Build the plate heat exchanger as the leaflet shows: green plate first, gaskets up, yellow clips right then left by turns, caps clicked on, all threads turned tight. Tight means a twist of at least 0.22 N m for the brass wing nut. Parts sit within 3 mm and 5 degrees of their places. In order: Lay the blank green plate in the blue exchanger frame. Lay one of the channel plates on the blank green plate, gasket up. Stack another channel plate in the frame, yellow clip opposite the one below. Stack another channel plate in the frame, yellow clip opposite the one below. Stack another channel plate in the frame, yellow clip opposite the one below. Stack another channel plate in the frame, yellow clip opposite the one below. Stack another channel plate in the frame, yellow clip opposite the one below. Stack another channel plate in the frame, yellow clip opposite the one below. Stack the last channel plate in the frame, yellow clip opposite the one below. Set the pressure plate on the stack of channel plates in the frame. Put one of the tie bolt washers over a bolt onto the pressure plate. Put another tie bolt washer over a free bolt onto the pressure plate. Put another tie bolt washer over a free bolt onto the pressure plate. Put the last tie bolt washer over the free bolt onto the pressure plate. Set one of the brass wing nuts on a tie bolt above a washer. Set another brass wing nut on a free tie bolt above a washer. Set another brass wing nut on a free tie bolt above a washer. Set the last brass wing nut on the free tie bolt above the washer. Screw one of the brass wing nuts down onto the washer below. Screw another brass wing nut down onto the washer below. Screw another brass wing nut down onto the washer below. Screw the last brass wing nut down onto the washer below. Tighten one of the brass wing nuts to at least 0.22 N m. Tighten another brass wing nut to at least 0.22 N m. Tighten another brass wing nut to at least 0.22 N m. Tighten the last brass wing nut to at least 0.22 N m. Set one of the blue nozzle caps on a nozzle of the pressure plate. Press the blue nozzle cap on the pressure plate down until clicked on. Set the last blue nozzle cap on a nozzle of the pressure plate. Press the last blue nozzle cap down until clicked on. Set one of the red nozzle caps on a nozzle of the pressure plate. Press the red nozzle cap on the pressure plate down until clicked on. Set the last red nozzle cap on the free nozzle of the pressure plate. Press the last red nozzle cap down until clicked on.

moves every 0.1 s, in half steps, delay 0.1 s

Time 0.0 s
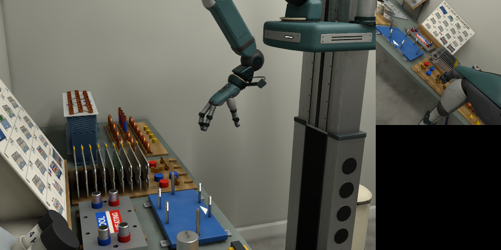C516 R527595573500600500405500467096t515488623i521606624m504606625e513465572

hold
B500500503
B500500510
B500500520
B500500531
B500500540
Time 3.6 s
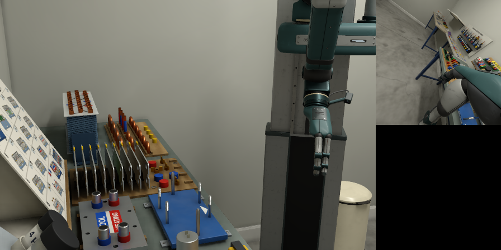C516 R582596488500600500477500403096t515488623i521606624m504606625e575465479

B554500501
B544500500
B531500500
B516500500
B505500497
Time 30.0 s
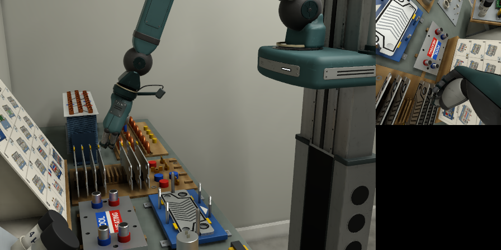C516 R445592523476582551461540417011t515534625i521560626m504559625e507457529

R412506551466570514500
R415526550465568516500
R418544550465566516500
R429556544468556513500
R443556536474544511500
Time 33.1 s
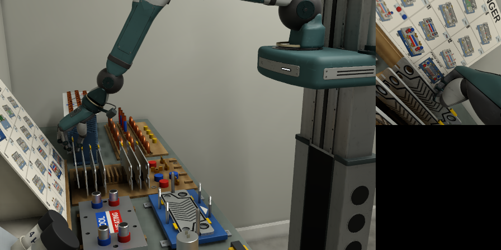C516 R415602539494598521404500471000t515540624i521554626m504555625e495479541

R523396482498500486500
R557430455498498465500
R584468433497498449500
R598492420497498440500
R604502417501498437500
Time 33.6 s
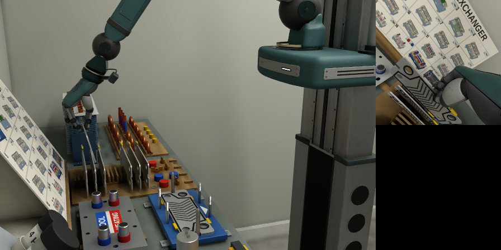C516 R428584530518597519407523470000t515541624i521554626m504555625e503461538

R607506416506498437500
R605512415508496437500
R606522413514496435500
R603536414518494435500
R602550418523494435500
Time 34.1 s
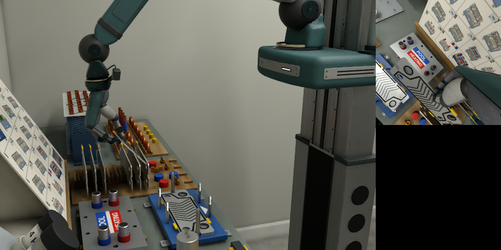C516 R456586509564572526434569471000t515541624i521554626m504555625e503465525

R600564421528492438500
R597572426530490441500
R590570436532490447500
R578562446530490455500
R559546461524492467500
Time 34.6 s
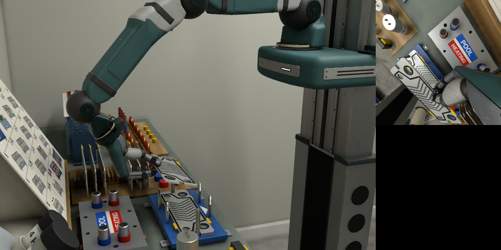C516 R481600490586524544478597489000t515541624i521554626m504555625e500497506

R539530477517494480500
R519516490510498489500
hold
hold
hold
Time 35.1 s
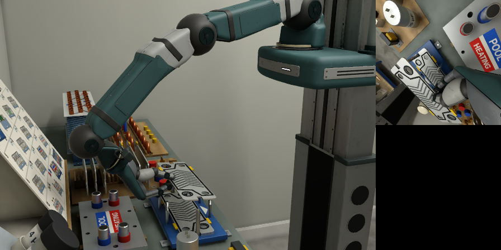C516 R489605485587508549492600499000t515541624i521554626m504555625e505518499

hold
hold
R501506503500502504500
R501514503500504509500
R501524503500504509500
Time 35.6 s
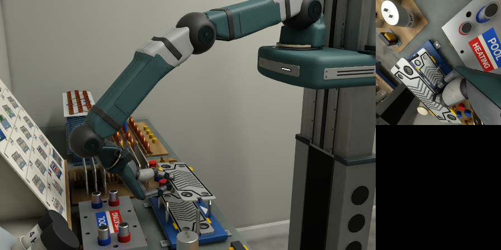C516 R489606485587510548490599499000t515541624i521554626m504555625e504517500

R500530500
R500534500
R500532500499500502500t502512496i499491496m500496498
R502524501495500509500t501504499i500497499m500499500
R502516501492500516500t500499500i500501500m500501500
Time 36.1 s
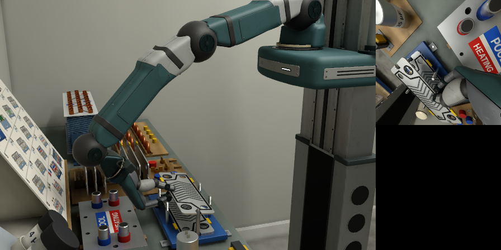C516 R489613485587513547486599499000t515540624i521554626m504555625e505522500

R499516502487500520500t500497500i500503500m500504500
R499522502486500522500t500496500i500504500m500505500
R501520503483500527500
R504512502481500533500t500498500i500502500m501500500
R505506503479500536500i500501500m500499500
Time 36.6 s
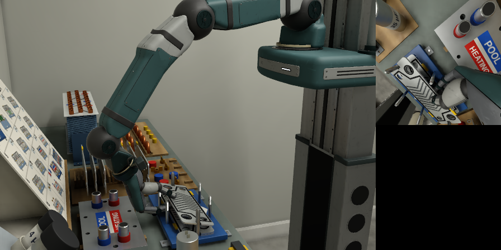C516 R489619486583535544467593487009t515536625i521559626m504560625e503509500

R507506504479500536500
R501508503481500533500
R496506500483502527500m500499500
R492506498486502522500
R492504498488500519500
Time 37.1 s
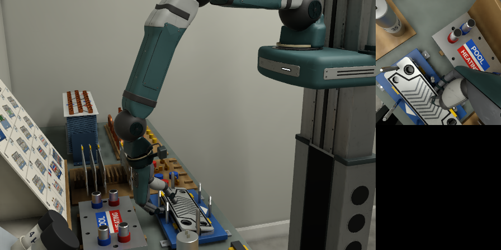C516 R488622486569563535442577474009t515535625i521559626m504559625e504490500

R494502499489500517500m500498499
R496502500489500517500m500499500
R497504501489502517500
R499504502489500517500i500502500m500501500
R499504502492500516500t500499500i500501500m500501500
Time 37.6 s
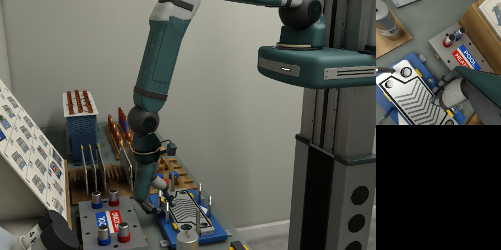C516 R487623485558576528431565467008t515535625i521559626m504558625e505484501

R500502500493500514500
hold
R500500500498500504500i500499500
hold
hold
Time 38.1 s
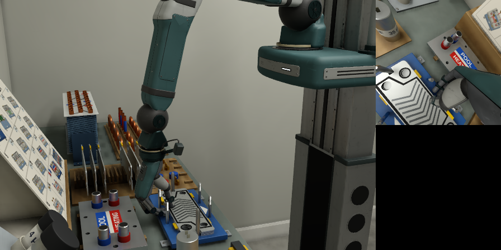C516 R486624485552582525426557464010t515535625i521560626m504558625e505482502

R500486500499500502500
R500468500496500507500
R499436502493500514500
R495414509491500518500t500499500i500501500m500501501
R480410539488500523500
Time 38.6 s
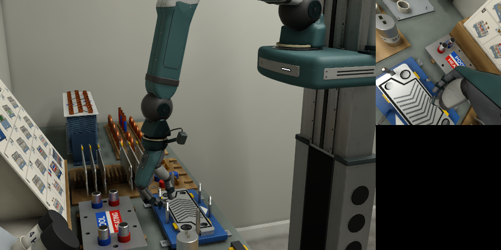C516 R486615485546586521423551462009t515535624i521559626m504558625e507475503

R465424572490498528500m500501500
R453442599494498529500
R447456610499498529500
R444464615503500529500
R443470617505500530500
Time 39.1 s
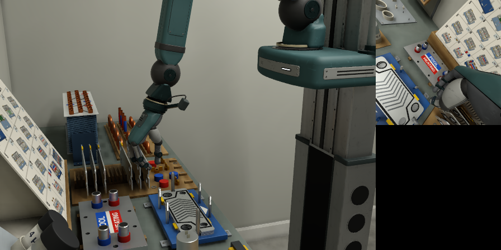C516 R475599506523596517413528459011t515534624i521560626m504560625e510457518

R443486619508502529500
R442502621508506527500
R442522621509508525500
R442534616510510523500
R446538607509510521500
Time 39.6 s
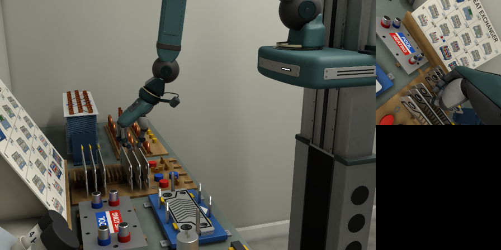C516 R460599535501597522407509464011t515534625i521560626m504560625e506457536

R453536595509510518500
R466528570507506513500
R477518544505504507500
R489508521
R496504507501500503500
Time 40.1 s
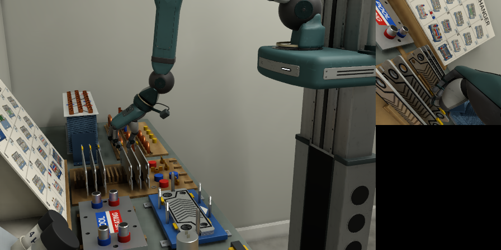C516 R450606553492596528405501470011t515534625i521560626m504560625e500467548

hold
hold
R500506500
R501512498
R501518498
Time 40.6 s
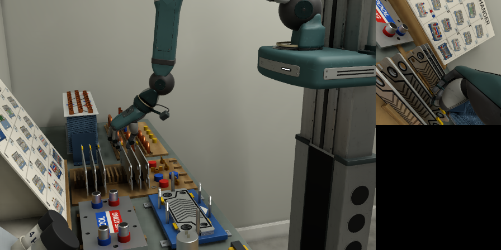C516 R450607553491595529405500470011t515534625i521560626m504560625e499469549

R502522496
R501520498
R501514498t500506500i500494500m500495500
R500508500
Ri500493500m500495500
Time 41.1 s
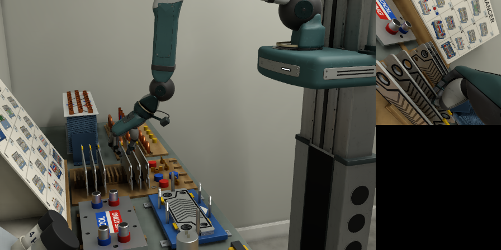C516 R450611553491595529405500470007t515536625i521558626m504557625e498473549

R500502500t500505500i500494499m500495500
Rt500502499i500497499m500499500
Rt501508497i499495498m500499499
R500500500t502515494i499492496m500498497
Rt502517493i499490495m500496497
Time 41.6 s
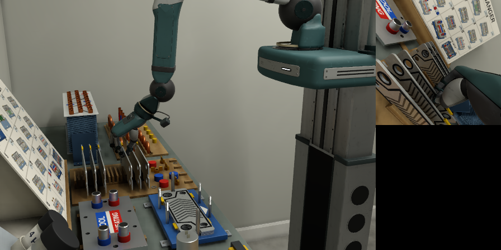C516 R450611553491595529405500470000t515539625i521554626m504554625e497473549

R500494500t502516494
R500482500i499489496
R500464500m500495498
R500446500
R501426498
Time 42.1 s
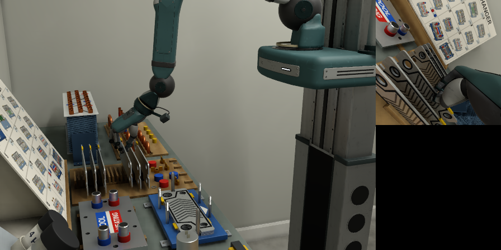C516 R450607553491595529405500470000t515540624i522554626m504554625e499470549

R501398498500498500500
R506388488506488501500
R519408463520466501500
R532438438533446501500
R536460426539434502500
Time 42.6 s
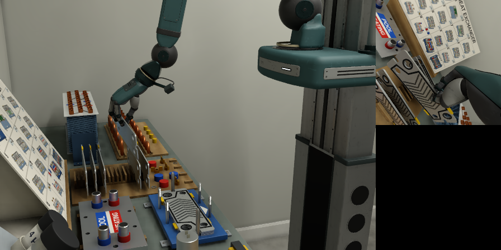C516 R453583548485592535410502456000t515540624i522553626m504554625e510450546

R539472426542432506500
R541478426541432508500
R545484427541432508500
R545492427542432511500
R548500430541432512500
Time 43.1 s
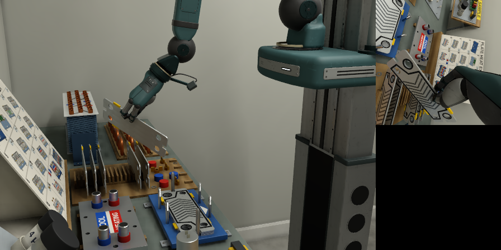C516 R462576530454574549449523417000t515540624i522554626m504554625e518443534

R549510433540432514500
R550516434542432515500
R552522435541432517500
R553524437540434519500
R552526439539434520500
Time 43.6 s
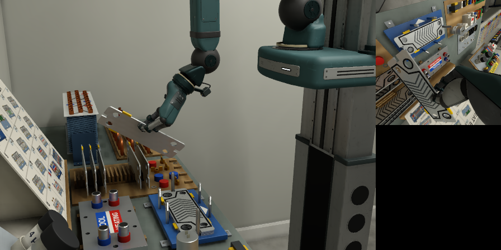C516 R473579513420550533496551414000t515540624i522554626m504554625e518446522

R553528442540434523500
R556534448539434525500
R562542455540436527500
R565550462539436529500
R569556468540436532500
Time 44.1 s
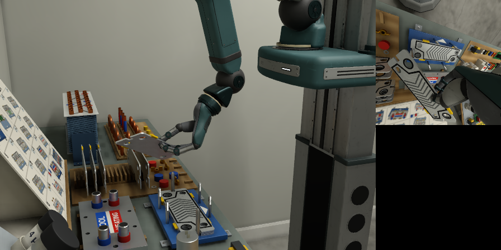C516 R486587498403525494524580445000t515540624i522554626m504554625e514460506

R570562473540438532500
R567564479537442533500
R561558482532448530500
R549546487526458525500
R534530491519472516500
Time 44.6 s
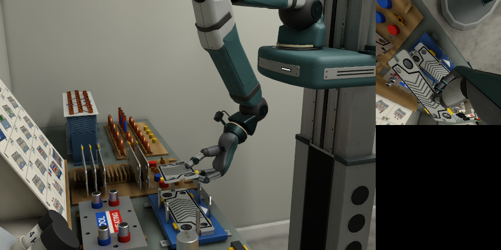C516 R503601491413508451517597485000t515540624i522554626m504554625e511488491

R521518495511484510500t501514495i498488495m501495498
R508508497
R503502499502498501500
hold
hold
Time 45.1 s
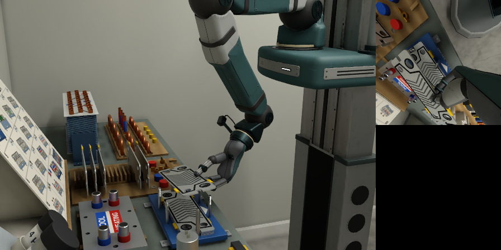C516 R507604489418506443512599493000t515540624i520554626m504554625e512496487

R499508502498502499500
R497516501496504498500
R497524501
R497528501
R501532503
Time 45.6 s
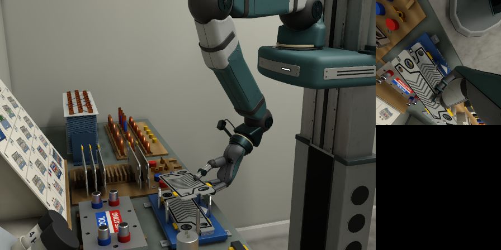C516 R506608489417506444513599492000t515540624i520554626m504554625e512499487

R500532500t501511496i500491497m500497499
R500526500505500496500t500504499i500497499m500499500
R500518500509500491500t500499500i500501500m500501500
R498510499512500486500t500497500i500503500m500503500
R498506499515500483500t500496500i499504500m500504500
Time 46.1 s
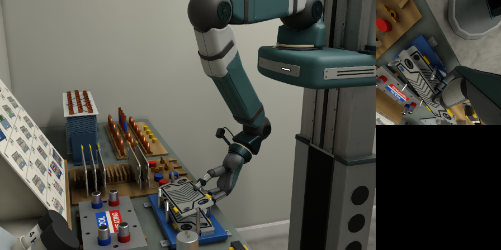C516 R506615489418511444517598495002t515538625i520555626m504555625e512504487

R499508497515500483500
R501514498516500481500t500498500m500502500
R499516497519500476500
R497514496523500474500
R497512496524500472500
